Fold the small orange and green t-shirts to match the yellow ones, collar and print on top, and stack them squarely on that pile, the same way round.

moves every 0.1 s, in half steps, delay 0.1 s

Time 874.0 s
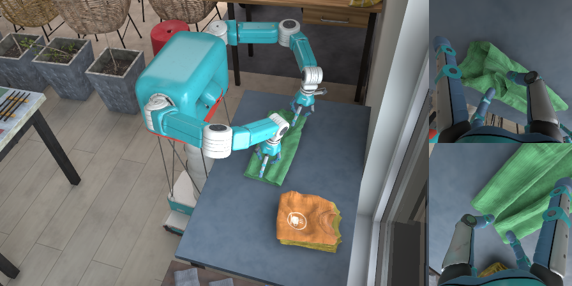C548 R513821509480598506592521465032t500477623i596500609m500523623r407500612e472738466 L557815569483598505586517452032t500523623i593500611m500478623r406500611e551758637

L487496505t500494500i503500497m500504500
L474496511500498500500
L458498519502496499500t500494500m500505500
L447498525502494499500t500496500m500505500
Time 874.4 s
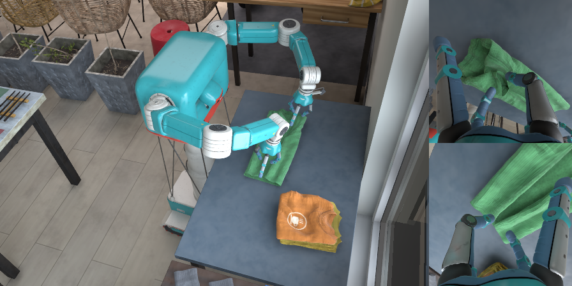C548 R513821509480598506592521465032t500477623i596500609m500523623r407500611e472738466 L555815570483598505586517453025t500519623i593500611m500480623r406500611e551758638

L439498526502494499500t500497499m500504499
L437500526500494500500t500489495i502500499m500515493r499500499
L438500528501494502500t500497499i503500497m500504499r498500498
L440500528503494501500t500493497i501500499m500509496r499500499
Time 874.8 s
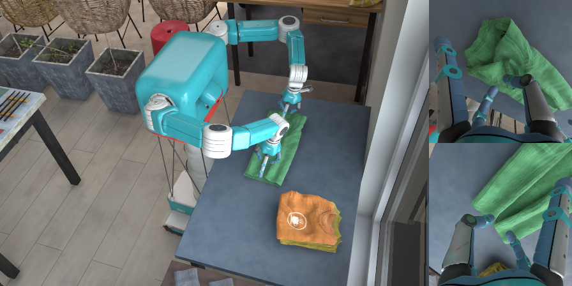C548 R513821509480598506591521465032t500477623i596500609m500523623r407500611e472738466 L543816575484599505589517457013t500513622i593500612m500487622r406500611e551758644

L439504526t500506503i503500497m500494504r498500498
L437510526502496499500t500505502i502500498
L440522528m500494503
L445534526r498500498
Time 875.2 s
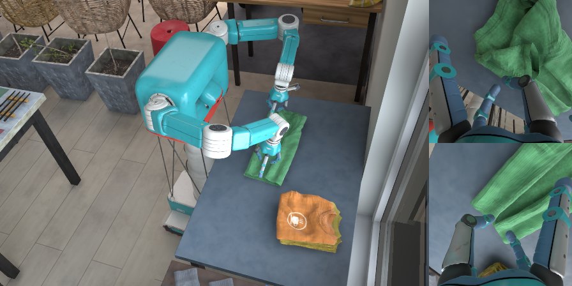C548 R513821509480598506591521465032t500477623i596500609m500523623r407500611e472738466 L530817581484599506590517460011t500513623i595500609m500488622r408500612e551759648

L464542517
L482544509
L494538502r498500498e498520501
L497528499e499510498
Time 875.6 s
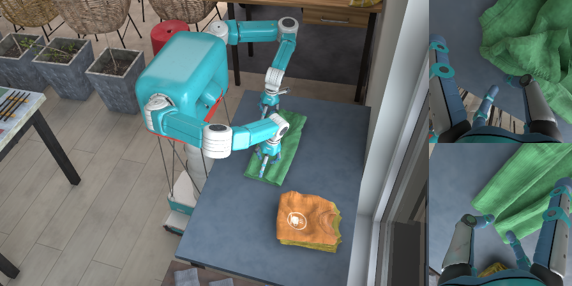C548 R513821509480598506592521465032t500477623i596500609m500523623r407500611e472738466 L522826584484599506590517460015t500514623i596500608m500486623r409500613e550764650

L503516497
L507506495
L513500495r496500497
L518498491
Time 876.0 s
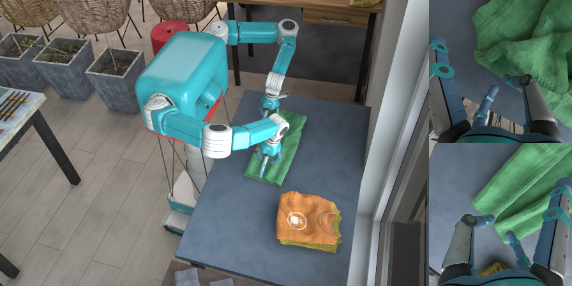C548 R513821509480598506592521465032t500477623i596500609m500523623r407500611e472738466 L523831584484599506590517460015t500514623i596500608m500486623r410500614e550766649

L525498487498500501500
L528500484r497500497
L531500485500500500500r497500497
L533498484r497500497
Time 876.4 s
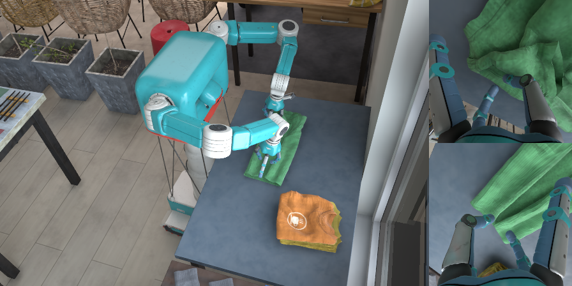C548 R513821509480598506592521465032t500477623i596500609m500523623r407500611e472738466 L528831581483598505590517460015t500514623i596500608m500486623r406500611e550766648

L532496482
L530496483
L530496483
L530498483
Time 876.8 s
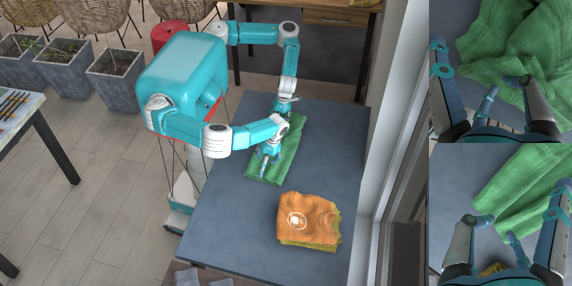C548 R513821509480598506592521465032t500477623i596500609m500523623r407500611e472738466 L535831578483598506590518460015t500514623i596500608m500486623r407500611e550766645

L532496482
L532494482
L530488483
L525484487499502498500
